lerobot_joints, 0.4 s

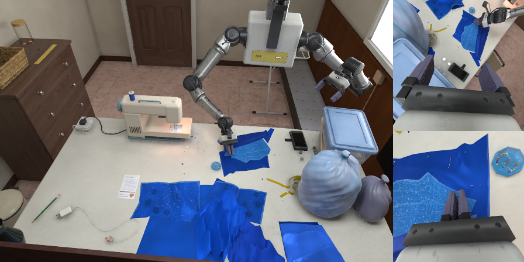R joints 39 39 -73 92 16 -38 -131, 565 -165 23, 66 28 -70, 40 -92 1, 6. L joints 25 53 0 133 -95 85 -5, 423 272 391, 43 -59 -68, -81 -59 -1, 94. Torso joints 375. Base. Camera 1627 -173 1186, -71 -13 -69, -17 98 -1
{"right_j1.pos": 39.4, "right_j2.pos": 38.6, "right_j3.pos": -73.4, "right_j4.pos": 91.8, "right_j5.pos": 16.1, "right_j6.pos": -38.4, "right_j7.pos": -130.5, "right_grip.pos": 6, "left_j1.pos": 24.6, "left_j2.pos": 53.2, "left_j3.pos": -0.1, "left_j4.pos": 133.1, "left_j5.pos": -94.6, "left_j6.pos": 85.5, "left_j7.pos": -4.7, "left_grip.pos": 100, "t1.pos": 375.3, "forward.pos": 0.0, "left.pos": 0.0, "turn_left.pos": 0.0}

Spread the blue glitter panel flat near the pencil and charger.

{"right_j1.pos": 40.7, "right_j2.pos": 39.2, "right_j3.pos": -73.5, "right_j4.pos": 94.0, "right_j5.pos": 17.3, "right_j6.pos": -40.6, "right_j7.pos": -130.6, "right_grip.pos": 0, "left_j1.pos": 24.8, "left_j2.pos": 53.2, "left_j3.pos": -0.1, "left_j4.pos": 133.0, "left_j5.pos": -94.6, "left_j6.pos": 85.5, "left_j7.pos": -4.6, "left_grip.pos": 100, "t1.pos": 375.1, "forward.pos": 0.0, "left.pos": 0.0, "turn_left.pos": 0.0}
